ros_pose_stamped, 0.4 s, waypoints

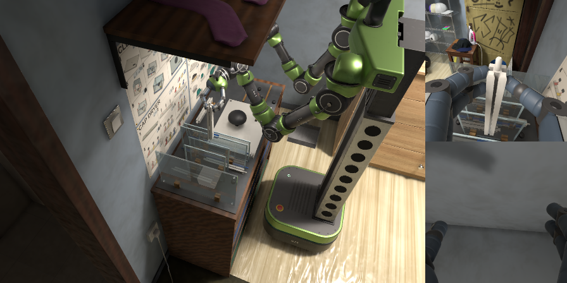R 611 -468 1054, 72 -64 -27, 20 -17 96, 123, tips 0 -71 145, 12 69 146, -12 69 146. L 544 324 1185, -10 95 -29, 99 10 -1, 16, tips 0 17 145, 12 -16 146, -12 -16 146. Base. Camera 185 1222 2105, 23 -60 -76, -93 -36 0
right_pose: {position: {x: 0.6106, y: -0.4680, z: 1.0539}, orientation: {x: 0.725, y: 0.329, z: 0.247, w: 0.552}}
right_gripper: {position: 0.1226}
right_thumb: {thumb_x: 0.0000, thumb_y: -0.0708, thumb_z: 0.1450}
right_index: {index_x: 0.0115, index_y: 0.0687, index_z: 0.1465}
right_middle: {middle_x: -0.0115, middle_y: 0.0691, middle_z: 0.1462}
left_pose: {position: {x: 0.5438, y: 0.3241, z: 1.1848}, orientation: {x: -0.540, y: -0.596, z: -0.394, w: 0.444}}
left_gripper: {position: 0.0157}
left_thumb: {thumb_x: 0.0000, thumb_y: 0.0167, thumb_z: 0.1455}
left_index: {index_x: 0.0115, index_y: -0.0158, index_z: 0.1457}
left_middle: {middle_x: -0.0115, middle_y: -0.0164, middle_z: 0.1459}
base: {forward: 0.0000, left: 0.0000, turn_left: 0.000}

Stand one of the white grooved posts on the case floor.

right_pose: {position: {x: 0.6104, y: -0.4680, z: 1.0538}, orientation: {x: 0.725, y: 0.329, z: 0.247, w: 0.552}}
right_gripper: {position: 0.1224}
right_thumb: {thumb_x: 0.0000, thumb_y: -0.0705, thumb_z: 0.1449}
right_middle: {middle_x: -0.0115, middle_y: 0.0692, middle_z: 0.1462}
left_pose: {position: {x: 0.5766, y: 0.3244, z: 1.0386}, orientation: {x: -0.552, y: -0.592, z: -0.402, w: 0.429}}
left_gripper: {position: 0.0009}
left_thumb: {thumb_x: 0.0000, thumb_y: -0.0067, thumb_z: 0.1350}
left_index: {index_x: 0.0115, index_y: 0.0035, index_z: 0.1375}
left_middle: {middle_x: -0.0115, middle_y: 0.0036, middle_z: 0.1370}
base: {forward: 0.0001, left: -0.0001, turn_left: 0.000}
